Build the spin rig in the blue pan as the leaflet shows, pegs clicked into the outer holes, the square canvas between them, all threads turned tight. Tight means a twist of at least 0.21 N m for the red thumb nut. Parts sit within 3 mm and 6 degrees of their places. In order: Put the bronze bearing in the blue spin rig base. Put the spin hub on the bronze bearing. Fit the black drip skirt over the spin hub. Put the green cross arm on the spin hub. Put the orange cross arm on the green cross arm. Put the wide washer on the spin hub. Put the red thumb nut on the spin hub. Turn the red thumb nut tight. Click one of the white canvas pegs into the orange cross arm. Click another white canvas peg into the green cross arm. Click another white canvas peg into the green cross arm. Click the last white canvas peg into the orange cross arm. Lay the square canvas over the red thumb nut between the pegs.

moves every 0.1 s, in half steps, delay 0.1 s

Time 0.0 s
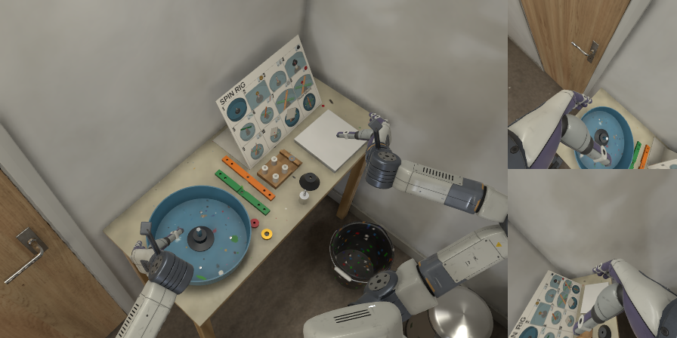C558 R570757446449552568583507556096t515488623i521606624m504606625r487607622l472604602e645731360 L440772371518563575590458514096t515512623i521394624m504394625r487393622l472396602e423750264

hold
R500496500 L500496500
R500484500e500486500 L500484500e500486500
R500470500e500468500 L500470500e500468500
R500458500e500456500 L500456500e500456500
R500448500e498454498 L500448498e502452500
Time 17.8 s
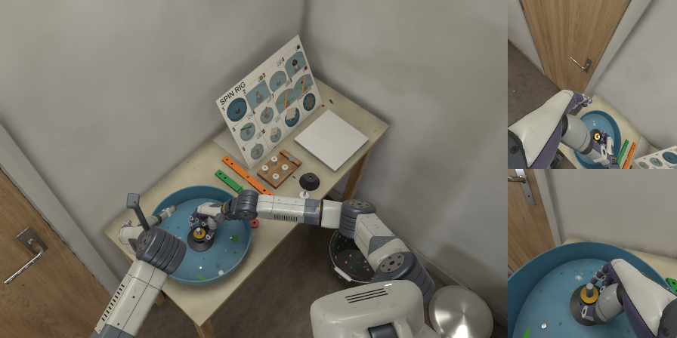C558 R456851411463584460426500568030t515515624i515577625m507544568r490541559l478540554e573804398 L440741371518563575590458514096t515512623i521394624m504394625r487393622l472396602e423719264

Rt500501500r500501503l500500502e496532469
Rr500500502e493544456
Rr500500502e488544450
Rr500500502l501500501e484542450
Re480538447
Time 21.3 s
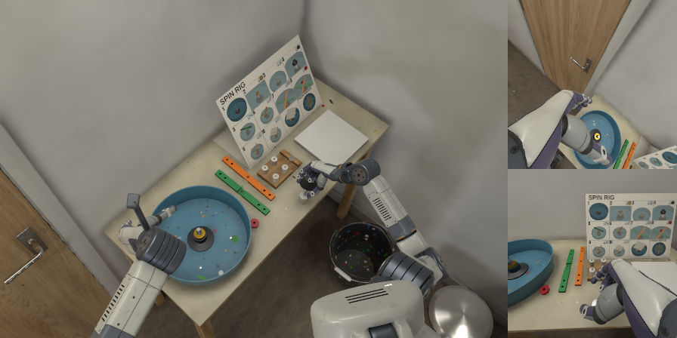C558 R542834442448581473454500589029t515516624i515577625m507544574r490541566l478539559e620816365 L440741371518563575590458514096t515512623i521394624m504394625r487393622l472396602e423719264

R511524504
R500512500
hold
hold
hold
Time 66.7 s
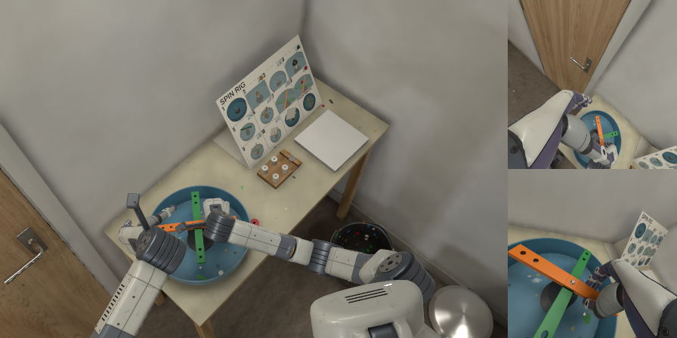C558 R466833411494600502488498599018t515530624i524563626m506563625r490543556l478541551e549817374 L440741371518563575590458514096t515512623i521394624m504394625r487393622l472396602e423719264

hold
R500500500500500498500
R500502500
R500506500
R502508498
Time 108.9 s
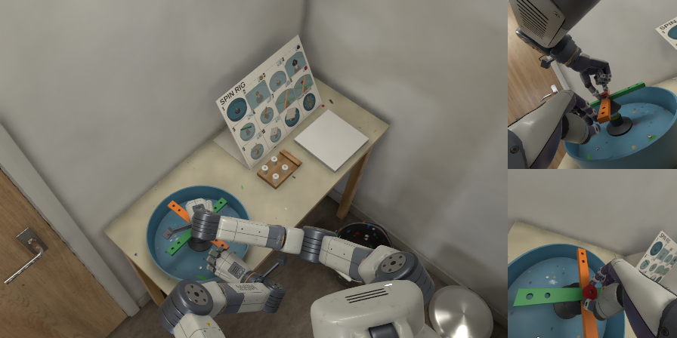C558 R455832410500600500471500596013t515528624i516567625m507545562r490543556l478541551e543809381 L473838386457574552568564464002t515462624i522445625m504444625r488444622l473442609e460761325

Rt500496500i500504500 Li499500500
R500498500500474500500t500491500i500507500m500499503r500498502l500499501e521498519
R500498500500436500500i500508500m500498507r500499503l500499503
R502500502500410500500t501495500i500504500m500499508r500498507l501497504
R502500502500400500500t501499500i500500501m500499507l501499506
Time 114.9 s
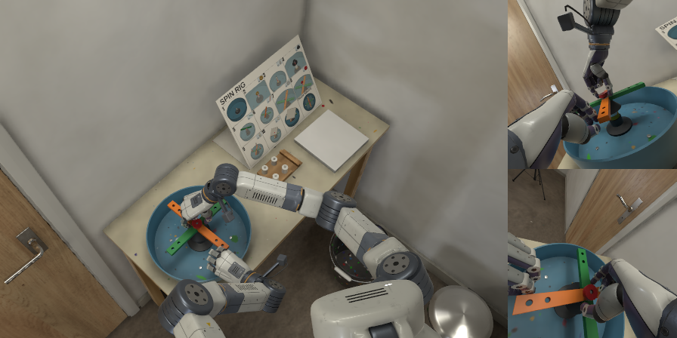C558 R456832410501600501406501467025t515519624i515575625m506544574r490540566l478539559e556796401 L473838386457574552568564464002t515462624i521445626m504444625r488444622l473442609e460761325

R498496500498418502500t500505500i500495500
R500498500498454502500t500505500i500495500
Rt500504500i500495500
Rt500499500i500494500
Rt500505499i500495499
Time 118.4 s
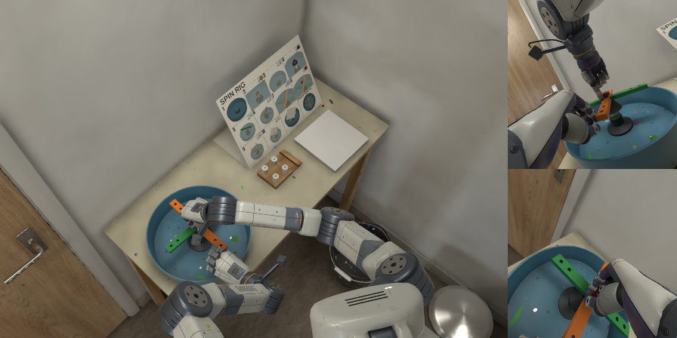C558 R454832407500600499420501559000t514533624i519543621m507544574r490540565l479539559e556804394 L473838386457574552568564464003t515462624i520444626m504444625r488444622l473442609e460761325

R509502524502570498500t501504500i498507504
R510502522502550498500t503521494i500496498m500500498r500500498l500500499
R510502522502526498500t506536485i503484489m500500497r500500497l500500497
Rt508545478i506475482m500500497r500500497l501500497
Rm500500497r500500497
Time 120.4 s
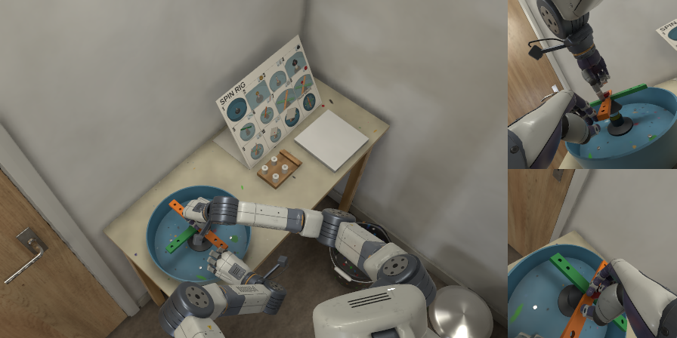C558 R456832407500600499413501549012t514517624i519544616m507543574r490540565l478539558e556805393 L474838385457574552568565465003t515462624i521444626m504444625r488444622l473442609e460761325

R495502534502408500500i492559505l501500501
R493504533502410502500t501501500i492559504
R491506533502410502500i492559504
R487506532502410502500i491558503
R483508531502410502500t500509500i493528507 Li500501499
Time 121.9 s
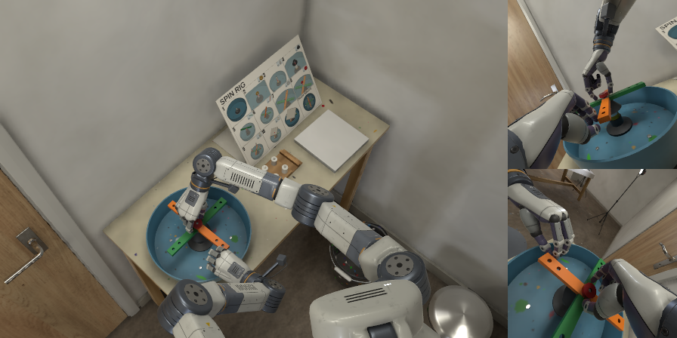C558 R456832411500600500446500416020t515526624i515579626m507543574r490540566l479539559e539785400 L473838386457574552568564464002t515462624i521445625m504444625r488444622l473442609e460761325

Rt500499500i499495500
R500502500t500499500i500495500
Ri500494500
Rt500499500i500494500
Ri500494500
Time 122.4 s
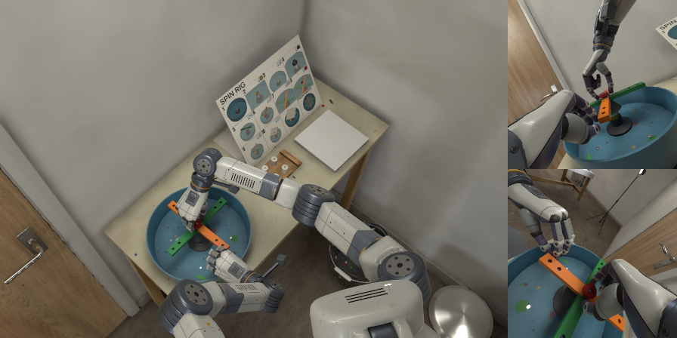C558 R456832411500600500445500416019t515524624i515572626m507543574r490540566l479539559e539785400 L473838386457574552568564464002t515462624i521445625m504444625r488444622l473442609e460761325

Rt500504499i500495499
Rt501517496i502484495m500500498r500500498l500500498
R500500500500502500500t503530490i505472489m500500497r500500497l500500497
R500502500500516500500t503531488i505469487m500500497
R500504500500532500500t503529489i504471488m500500497r500500497l501500497
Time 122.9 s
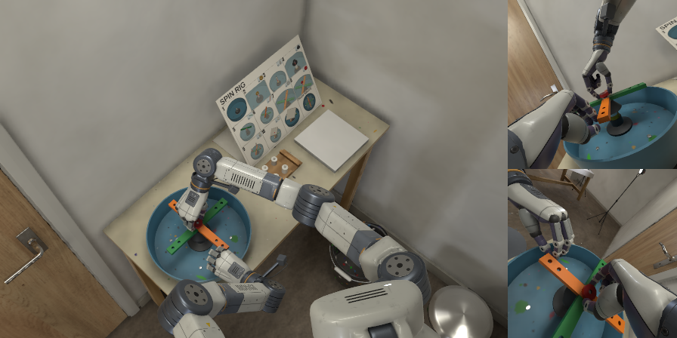C558 R456832411500600500444500417012t515528624i518567625m507543572r490540564l479539557e539785400 L473838386457574552568564464002t515462624i521445625m504444625r488444622l473442609e460761325

R502504500500550500500t504530488i502469487m500500497r500500497
R502504502500566500500t506533487i502466485m500500497l501501498
R502504502498574502500t510535485i505465484m500500497r500500497l500500498
R500504502498572502500m500500497l500500498
R502502500498554500500t512536484i505465484m500500497r499500497l500500498
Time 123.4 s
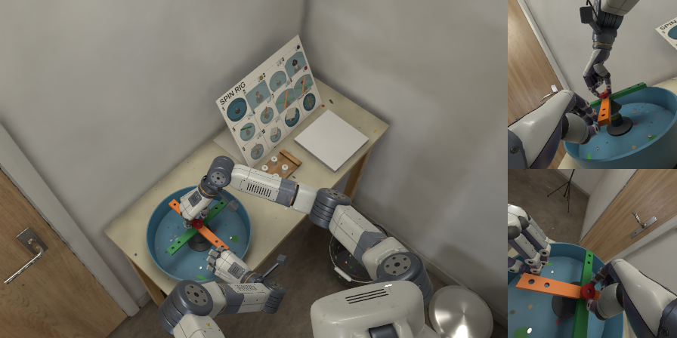C558 R455832411500600500410500456009t509530623i516565624m507543567r491540560l479540554e552793401 L473838386457574552568564464003t515462624i521444625m504444625r488444622l473442609e460761325

R502502498500536500500 Li500500501
R502502498500528500500t516535484m500501498r500501498l500501499e518506502
R504502499500526500500
R504504499500526500500t519535484m500501498l500501499
R504504489498528498500t511529486i506467483m500501499r499501499l500501499 Li500499500
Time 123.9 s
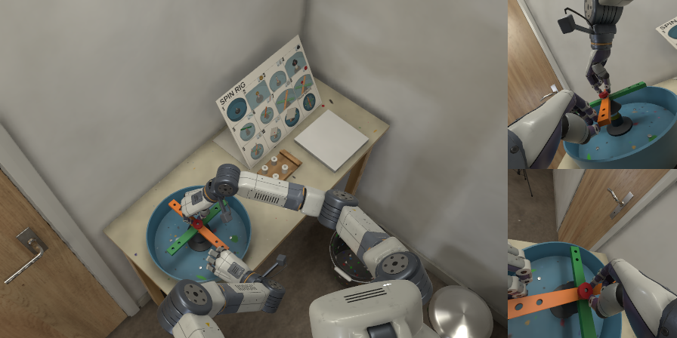C558 R455832413499600501401499486000t509540620i516560624m507544564r491541557l479540552e558796402 L473838387457574552568564464002t515462624i521445626m504444625r488444622l473442609e460761325

R504502480498542498500
R504502480498560498500
R504502480498568498500t507515492i506470483r500502499l500501500
R508502483498572500500t508515493i507469483
R506502483498572500500t505487509i499507502m499499512r500499510l501498509
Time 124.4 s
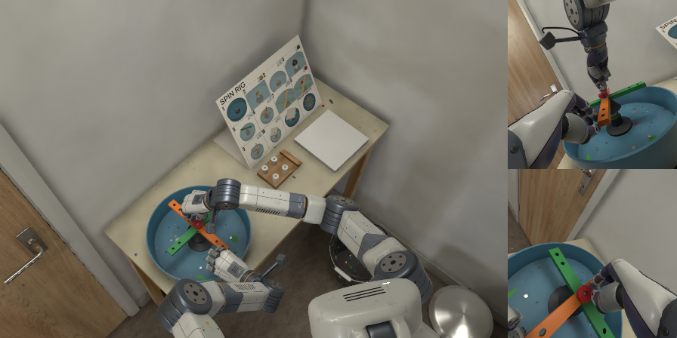C558 R455833413499600500406499534000t511553616i517556623m507545563r490542556l478542551e559800399 L473839387457574552568564464003t515462624i521444626m504444625r488444622l473442609e460761325

R506502483498574498500t505487509
R505504485498572498500t505488508
R505506485498572498500t506490505i501493499m500500505r500500502l500500502 Li500501499
R503506484498572498500t506503498i503477492m500499501r500500498l500500498
R503506484498570498500t507515491i506465483m500500498r500500497
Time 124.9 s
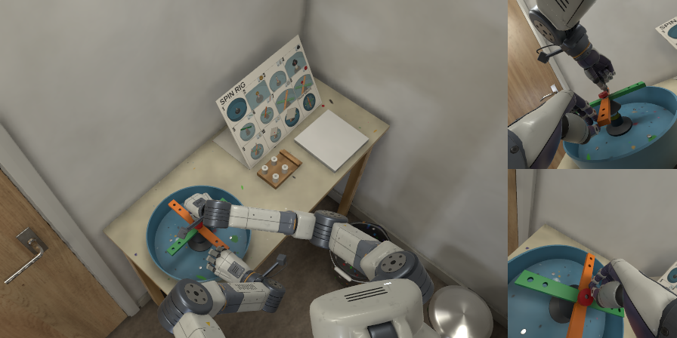C558 R455832413499600500447499585000t512557618i516563626m506544572r490541566l479539560e551805391 L473838387457574552568564464003t515462624i521444625m504444625r488444622l473442609e460761325

R501506484500544498500t507518489i507463480m500500497r500500497l501500497e464500478
Rm500500497r500500497l501501497
R505506487498502498500t504486508i499498501m500498505r500500503l500500502
Rt504485507m500498505
R505506487t504485506i499498501 Li500501500
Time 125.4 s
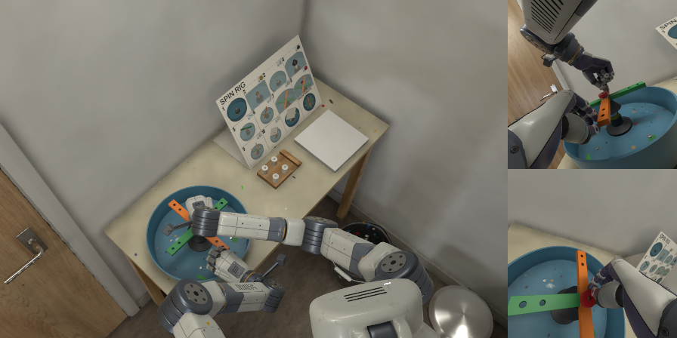C558 R455832413498600501471499596000t511557618i516562626m506545571r490540564l479540558e544805386 L473838387457574552568564464003t515462624i521444625m504444625r488444622l473442609e460761325

Rt502476505i500500499m500500502
R502504482t502460505i500511499
R501500478t503453505i500513499m500500501 Li500501500
Rt503446506i499511500m500499501
R497498473498490498500t503444507
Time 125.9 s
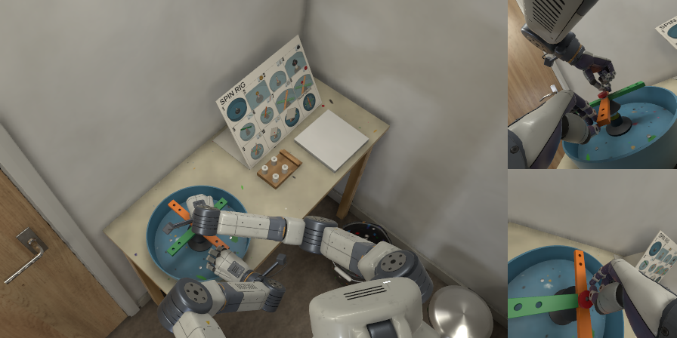C558 R456832414499600501472499596000t516551613i516574626m506545574r490540566l478539559e544805387 L473839387457574552568564464002t515462624i521445625m504444625r488444622l473442609e460761325

R498498469498456498500t504444508
R500500463498420498500t505445508i500499500 Li500499501
R502502460498402500500t506446508
R504504460498396500500t507445507
R509504459496394497500t509445506 Li500499500
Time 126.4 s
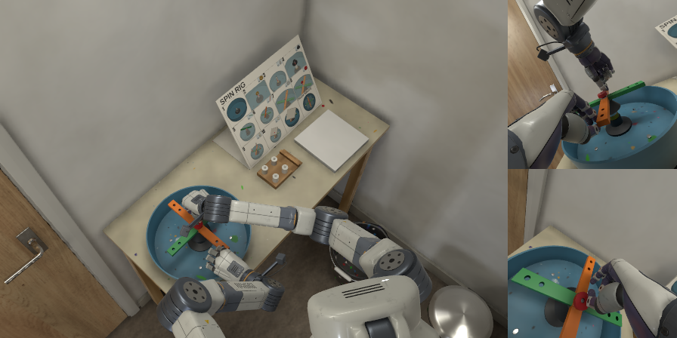C558 R454831415499600502427498568000t514545616i515575626m506544574r490540566l479539559e552804393 L473839387457574552568564464002t515462624i521445626m504444625r488444622l473442609e460761325

R512506462496394497500t512447505i500499499
R517506467496398497500t515448505
R520508474498400498500t517450504
R519518479498400498500t519466500
R500502502500400502500t497496499i499495500
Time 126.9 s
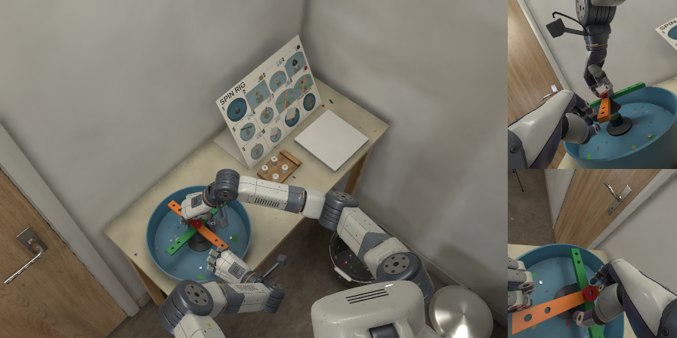C558 R456832410501600501401501483047t525497623i516574625m506544574r490540566l479539559e558796401 L474838386457574552568564464003t515462624i521444626m504444625r488444622l473442609e460761325

R493504505498400500500t490507501
R494500501498404500500t490509502
R501496496498440502500t494509501i500495500
R503496496500478502500t498507501i500495500
Rt499505500i500495500
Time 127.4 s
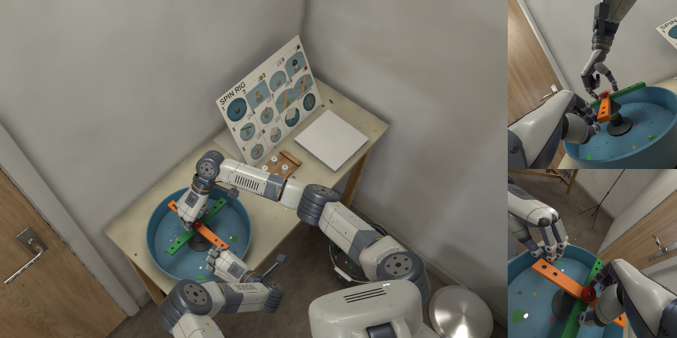C558 R455832410500600500437500423037t515504624i515568626m506544574r490540566l479539559e543787401 L473838386457574552568564464003t515462624i521444626m504444625r488444622l473442609e460761325

Rt500505500i500494500
Rt500505500i500499500
Rt500506500
Rt500506500
Rt500506500
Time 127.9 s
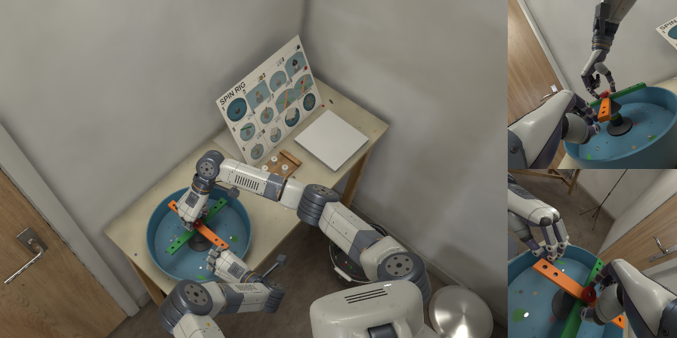C558 R455832410500600500437500422028t515512625i515566626m506544574r490540566l479539559e543787401 L473838386457574552568564464003t515462624i521444626m504444625r488444622l473442609e460761325

Rt500506500
Rt500506500
R500502500500510500500t500506500
R500504500500526500500t500506500
R502504502500544500500t500505500
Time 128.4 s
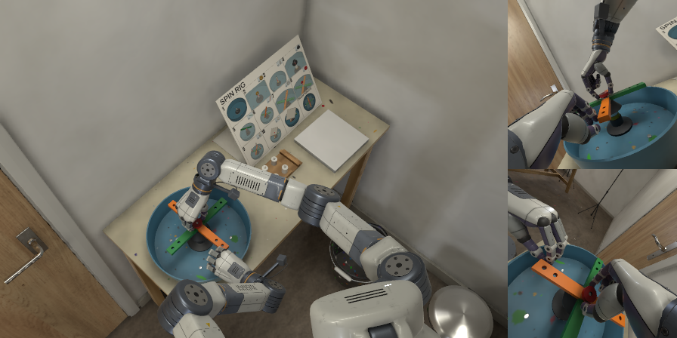C558 R455832410500600500433500426019t515521625i515567626m506544574r490540566l479539559e543787401 L473838386457574552568564464003t515462624i521444626m504444625r488444622l473442609e460761325

R502504502500560500500t500502499i500496499
R500502500500568500500t501516496i503480494m500500498r500500498l500500499
R500500498498568500500t503530490i506468487m500500497r500500497l501500497
R500500500498570502500t504537485i507463481m500500497
R502500502500570502500t507537485i507465482m500500497r500500497
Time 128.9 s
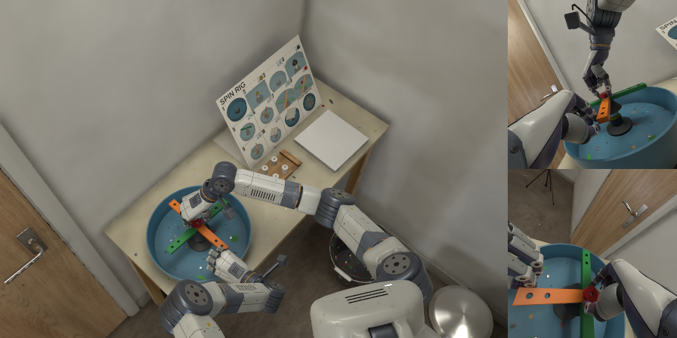C558 R455833410500600500404500472014t512525624i515563625m506544572r490540564l479539558e555794402 L473838386457574552568564464003t515462624i521444626m504444625r488444622l473442609e460761325

R502500502500570500500t510539484i507465482m500500497r500500497l501500498
R502500502500570500500t514539484m500500497l500500498
R500500502500572500500m500500497r500500497l500500498 Li501501499
R502500502500572498500t521538484i505467483m500500497l500500498
R503500505500572498500
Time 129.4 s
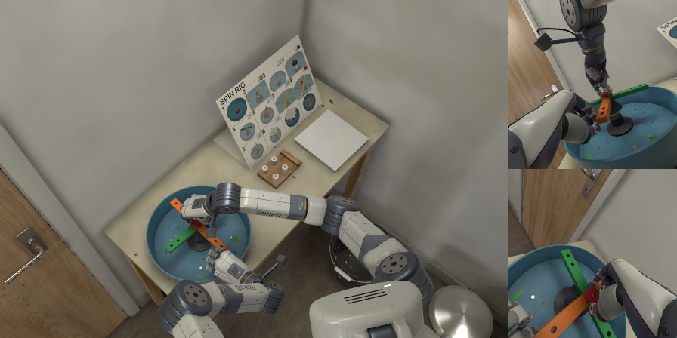C558 R455833409499600500406499533010t499527622i518559624m506544568r490540560l479540555e560800399 L473838386457574552568564464003t515462624i521444625m504444625r488444622l473442609e460761325

R505500505500572498500t528538484m500500497r500501497l500501498
R507500504500562498500t530539484i504470484m500500497l500501498e470510479
R507500504500544498500
R507500504498532498500
R504498501500498500500t531538483m500501499r500501499l500501499 L504500501500500500500
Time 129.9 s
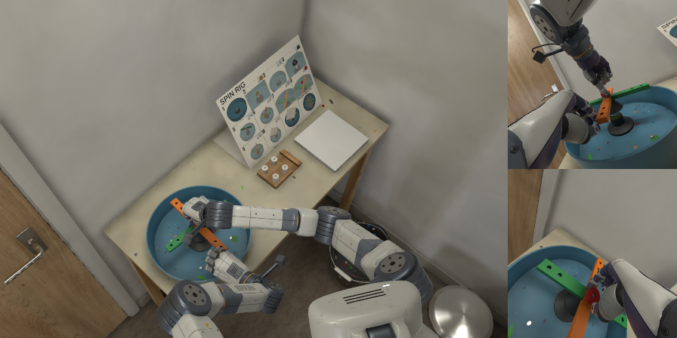C558 R454833410498600500432498573009t498527621i519559624m506544564r490541557l478541552e554804394 L472838386457574552568564465003t515462624i521444625m504444625r488444622l473442609e460761325

hold
hold
Ri504468483r499502499 Li500501500
hold
Rt525537486i503469484r500501500 Li499501501
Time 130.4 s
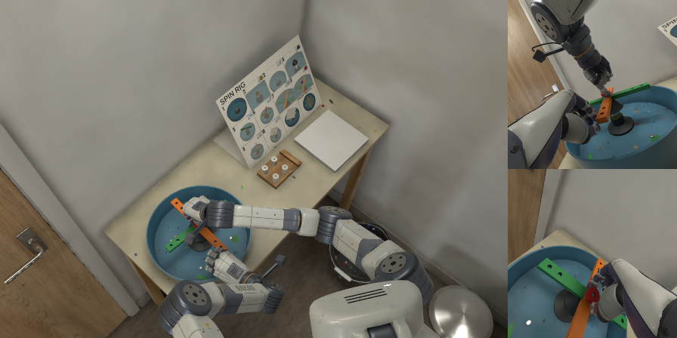C558 R454833410498600501429498570010t499527622i518560625m506545563r490543556l478542551e555804394 L472838386457574552568564465003t515462624i521444625m504444625r488444622l473442609e460761325

R504498501498504498500t514517497i500486494r500499500
R506498501499504494500t500499500i500501500
R506496501t500497500i500502500r500499500
R507496504499502496500t501495500i500504500
R509496504t507488501i499512500m500499504r500498502l500499501 L500500500i501500499
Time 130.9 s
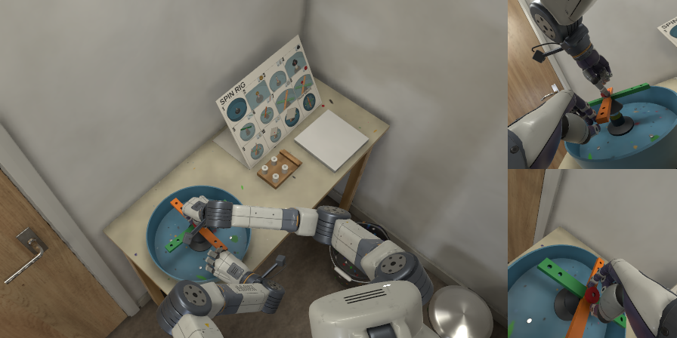C558 R455832410500600500430500571014t498525622i519563625m506545563r490542556l478542551e554804394 L472838386457574552568564465002t515462624i520445626m504444625r488444622l473442609e460761325

Rt511491502i498514500m500498507r500499506l501498505 L496500497
Rt512495502i498513499m500498508r500499505l500499504
Rt509500502i497504500m500500506l500499503 L496500497
Rt506502501i498499500m500501504r500500502l500500502 L498500498
Rm500501503r500500502
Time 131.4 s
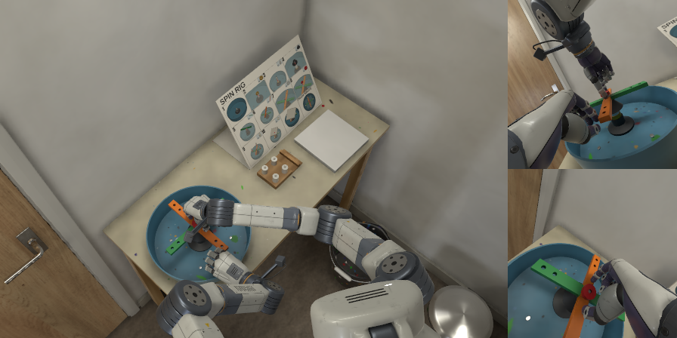C558 R456832410501600500430501572030t512516624i516578625m506543572r490541561l478540555e554803394 L472838385457574552568564464002t515462624i521445625m504444625r488444622l473442609e459761325

Rr500500502l501500502
Rr500500502
R498500500r500500502l500500502
Rr500500502l500500502
Rr500500502
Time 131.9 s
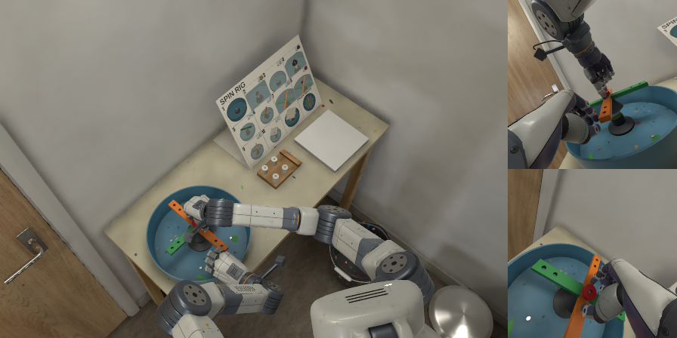C558 R456832410501600500430501572027t514518624i515576625m506544574r490541564l478540558e554803394 L472838385457574552568564465002t515462624i521445625m504444625r488444622l473442609e459761325

hold
hold
R500482500t501501500i500499500 L500480500t500509500i500491500m500492500r500491500l500493500
R504462503t501511499i501490499m500500499r500500499l501500499 L499458496t500519500i500482500m500487500r500485500l500486500e481478492
R521446517497504505500t501504500i500496500m500500501r500499500l501500500 L494440480502496492500i500483500m500486500e458470477
R541446531494506509500t501513498i501488498m500500499r500500499l500500499 L489434463505494485500i500489500m500488500r500489500l501490500e440466463
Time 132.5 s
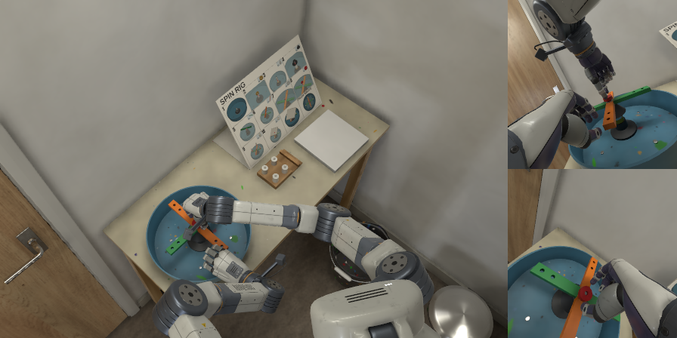C558 R456827411500600500430500572020t515522624i516571625m506544573r490540566l479540559e553802395 L472833385457574552568564465024t515473625i521433625m504435625r488433622l472432610e457758324

R563456548489508512500t500498500i499502500m500500501r500500501l500500501 L479420453509490475500l500493500e426466446
R578472559489508514500 L470414449510488470500e418458432
R586484569488510516500t499494501i499505501 L460408449511486466500e416450421
R586494567488508516500 L457410452509486465500
R586500567488508516500 L451410453509486465500e439430412
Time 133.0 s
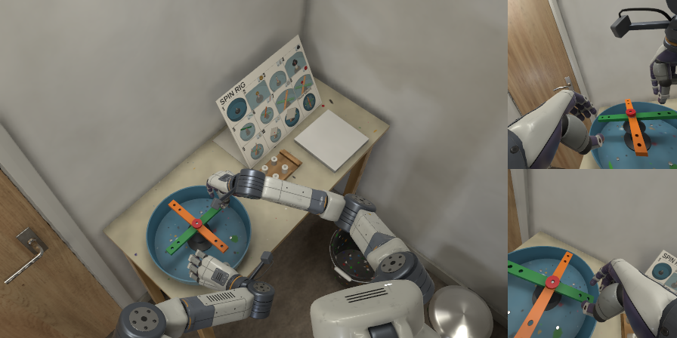C558 R474818425487599491436499577020t515522624i515572625m506544574r490540566l479539560e571801401 L465811372472579554586546477040t515481624i521426625m504426625r488425622l472424609e439748309

R586506567488510516500 L449410452511486466500e455402411
R586510569488510516500 L448410454511486466500e460398398
R586514567488510516500 L447412458509486465500e463426384
R586520567488510516500 L442414457509486465500e466452370
R583522564489508514500 L441416459511486466500e471476367
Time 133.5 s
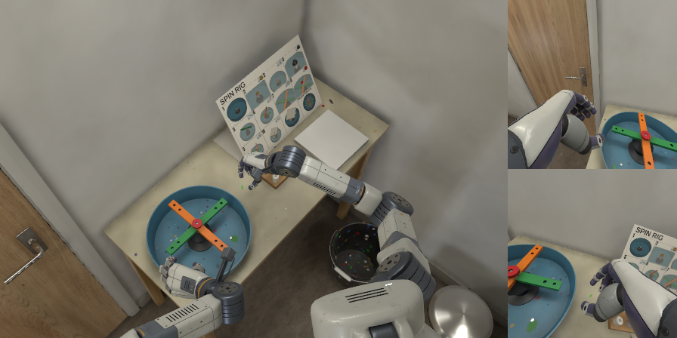C558 R496820442472594482443498582021t515522624i515572625m506544574r490540566l479540560e596799401 L452788360490580560598518492040t515481624i521426625m504425625r488425622l472423609e426727282

R582526566489508514500 L437414460512486464500e477494364
R582530566488510516500 L434416462509486465500
R583536564488510516500 L434416466509486465500
R583542564488510516500 L431418467511486466500
R579550562488510516500 L427420470511486466500
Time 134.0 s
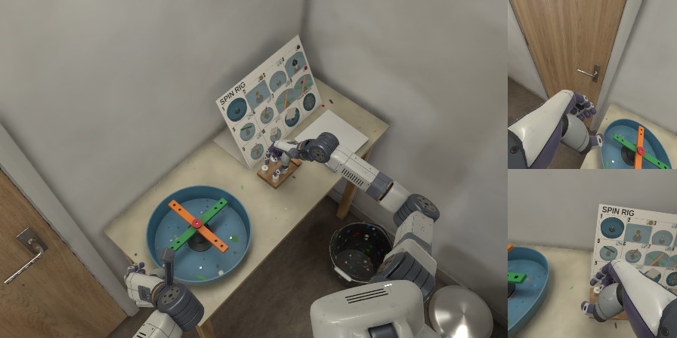C558 R517828459457587476450500587021t515522624i515572625m506544574r490540566l479540560e612796397 L436765350507574567599486505040t515481624i521426625m504425625r488425622l472423609e421723249

R572556556489510514500 L423426476509486465500
R555560542492508511500 L425444488509488469500
R537558528494506507500 L432466504508490473500
R518544514497502504500 L453498521506492483500
R507524508 L474520527
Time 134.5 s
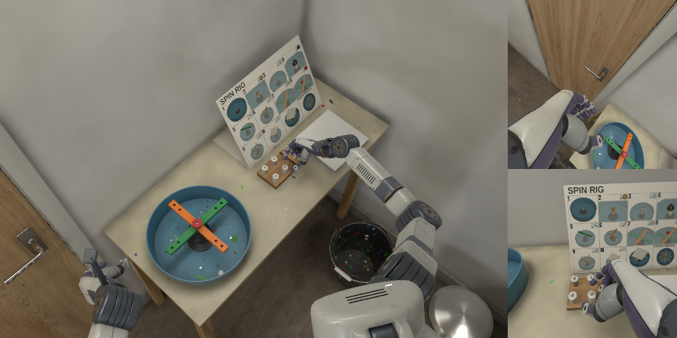C558 R531842470447580472456502590021t515522624i515572625m506544574r490540566l479540560e613799393 L418750348518564574590459513040t515481624i521426625m504425625r488425622l472423609e422725234

L492522519
R500502500
hold
L500500498
R498502502
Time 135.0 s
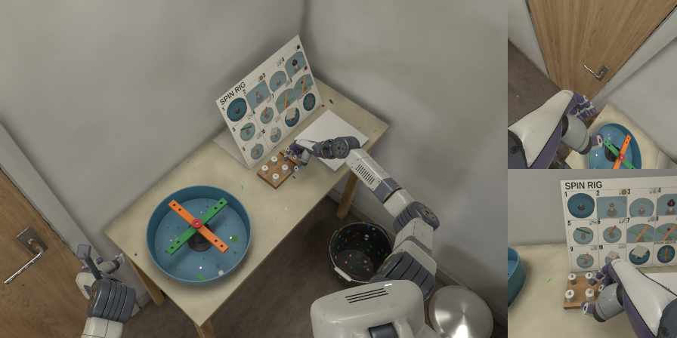C558 R532843470447580472455502590021t515522624i515572625m506544574r490540566l479540560e612800393 L417753351518564575590458514040t515481624i521426625m504425625r488425622l472423609e421727237

R488514510502500500500
R480526516
R483534513502498502500
R492538507t500506500i500496500
R498538502
